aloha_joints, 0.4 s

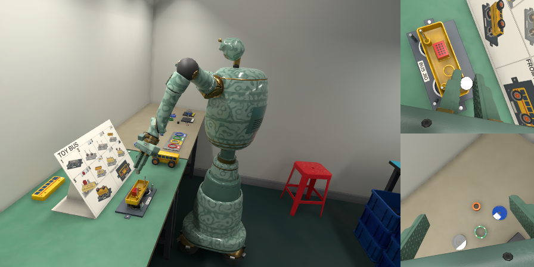R joints 83 13 -58 49 67 -80 -130, 749 -169 327, 64 3 -77, 4 -100 0, 110. L joints 40 123 -107 116 35 -36 -32, 51 684 144, 0 51 -86, 100 1 1, 17. Torso joints 395. Base. Camera -733 1274 720, 57 -74 -37, -76 -64 12
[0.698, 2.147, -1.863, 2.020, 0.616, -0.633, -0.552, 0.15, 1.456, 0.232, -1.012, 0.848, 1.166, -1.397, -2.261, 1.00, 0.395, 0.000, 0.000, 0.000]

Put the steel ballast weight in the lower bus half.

[0.744, 2.073, -1.970, 1.902, 0.630, -0.608, -0.455, 0.10, 1.458, 0.233, -1.011, 0.850, 1.167, -1.400, -2.260, 1.00, 0.394, 0.000, 0.000, 0.000]
